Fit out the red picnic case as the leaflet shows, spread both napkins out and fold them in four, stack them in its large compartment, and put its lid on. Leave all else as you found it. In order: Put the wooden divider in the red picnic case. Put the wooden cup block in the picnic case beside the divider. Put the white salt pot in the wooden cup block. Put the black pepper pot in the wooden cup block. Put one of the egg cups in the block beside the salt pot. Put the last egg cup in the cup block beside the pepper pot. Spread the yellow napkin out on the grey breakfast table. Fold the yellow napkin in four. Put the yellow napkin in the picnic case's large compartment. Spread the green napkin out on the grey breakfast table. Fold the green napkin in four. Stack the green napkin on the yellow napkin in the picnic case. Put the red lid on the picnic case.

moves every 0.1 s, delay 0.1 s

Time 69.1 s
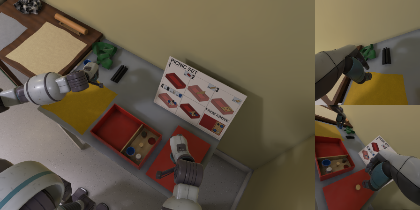C563 R520769322500600508498492600032t521532653i530584654m505584655e497730183 L413796436497599513499513401004t522459653i524424655m509446593e303772383

L471500550503491499500e484490507
L472500549503491499500e486490507
L472500549503491499500e487490507
L475500543503492499500e490492506
L480499535503494499500e492494505
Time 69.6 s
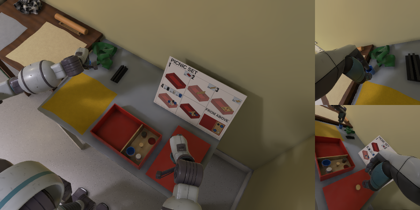C563 R520769322500600508498492600032t521532653i530584654m505584655e497729183 L399796461497598517515517403004t522459653i524424655m509446593e296767387

L487501521502496499500e495497503
L495499510
hold
hold
hold
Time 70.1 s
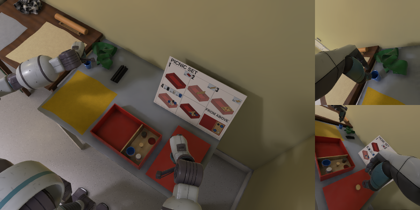C563 R520769322500600508498492600032t521532653i530584654m505584655e497730183 L395796466497598519518519404004t522459653i524424655m509446593e295766388

L500501499
hold
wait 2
L500501499
hold
hold
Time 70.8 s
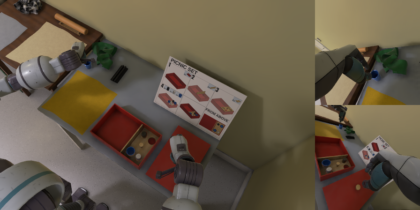C563 R520769322500600508498492600032t521532653i530584654m505584655e497730183 L395797466497598519518519404004t522459653i524424655m509446593e295766387

hold
L500512501
L500524501
L500535500
L500534500
L500530500e499504493
